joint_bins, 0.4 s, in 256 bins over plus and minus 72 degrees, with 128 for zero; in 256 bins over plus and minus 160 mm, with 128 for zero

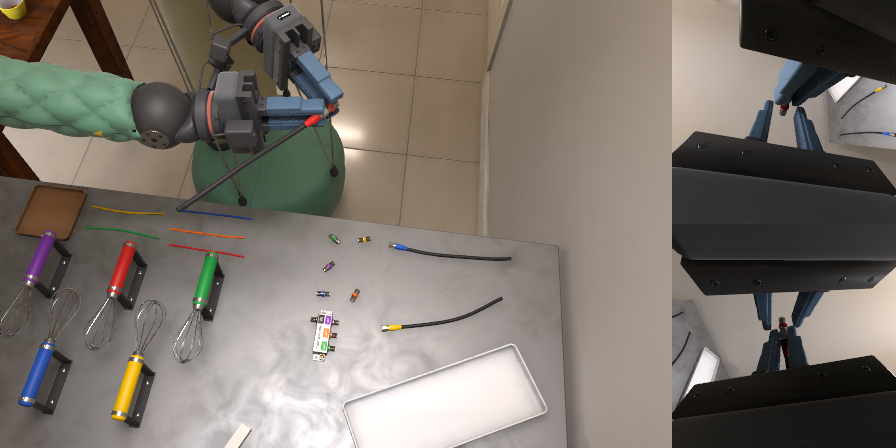R joints 55 82 -75 129 72 16 88, 666 -293 1215, 67 74 6, -8 0 100, 12. L joints 109 -7 -117 113 -150 100 -142, 663 -266 1218, 98 -3 -21, -21 1 -98, 30. Torso joints 831. Camera 1067 -600 1814, -37 32 -87, 65 76 0

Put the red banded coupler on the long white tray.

128 128 128 128 128 128 128 17 134 125 127 131 134 129 134 91 128
